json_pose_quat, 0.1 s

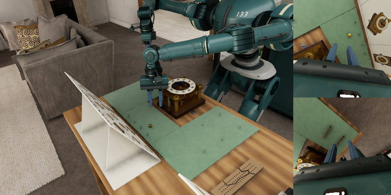R 388 -288 170, -1 0 -100, -64 -77 0, 33. L 584 30 99, 11 12 -99, 80 -61 2, 30. Base. Camera 976 634 621, -42 -72 -56, -82 56 -10
{"right": {"position": [0.388, -0.288, 0.170], "rotation": [0.001, 0.940, -0.341, -0.005], "gripper": 0.033}, "left": {"position": [0.584, 0.030, 0.099], "rotation": [0.029, -0.893, -0.443, -0.076], "gripper": 0.030}, "base": [0.000, 0.000, 0.000]}

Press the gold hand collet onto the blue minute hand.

{"right": {"position": [0.389, -0.288, 0.170]}, "left": {"position": [0.615, 0.036, 0.068], "rotation": [0.024, -0.940, -0.328, -0.092]}}
